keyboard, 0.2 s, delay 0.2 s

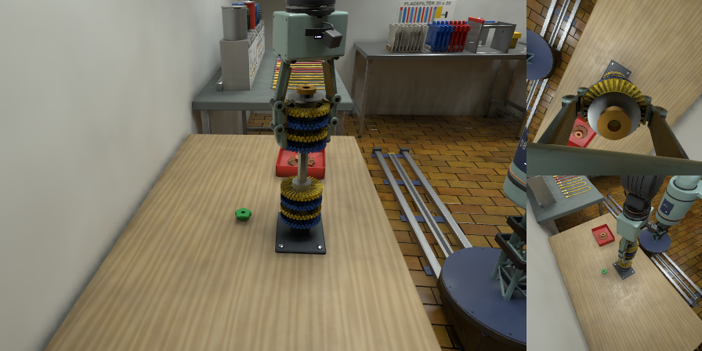R 84 288 701, 0 100 0, -95 0 -32, 89. Camera 561, -1 49 87, 100 2 0

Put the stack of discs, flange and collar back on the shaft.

> f26 x13
